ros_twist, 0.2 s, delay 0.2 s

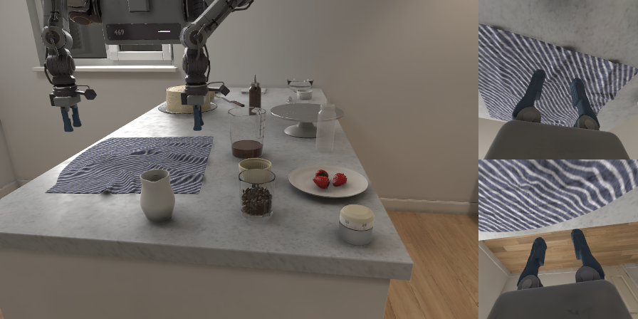R 354 -173 118, 0 0 -100, 100 1 0, 40. L 352 215 118, 0 0 -100, 100 1 0, 40. Base. Camera 1352 360 387, -93 -2 -36, -2 100 -1

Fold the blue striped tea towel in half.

right_twist: {linear: {x: 0.004, y: 0.001, z: -0.161}, angular: {x: 0.00, y: 0.02, z: 0.05}}
right_gripper: {position: 0.040}
left_twist: {linear: {x: 0.001, y: 0.002, z: -0.161}, angular: {x: -0.04, y: -0.03, z: 0.05}}
left_gripper: {position: 0.040}
cmd_vel: {linear: {x: 0.000, y: 0.000}, angular: {z: 0.00}}
